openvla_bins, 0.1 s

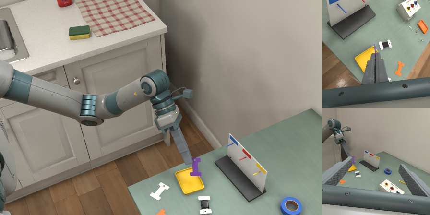R 100 297 798, 41 -49 77, 91 23 -34, 128. L 83 161 1223, 40 90 16, -16 24 -96, 1. Camera 1063, -5 -72 -70

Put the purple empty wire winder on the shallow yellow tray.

128 128 128 128 128 128 255 126 133 130 123 121 127 0
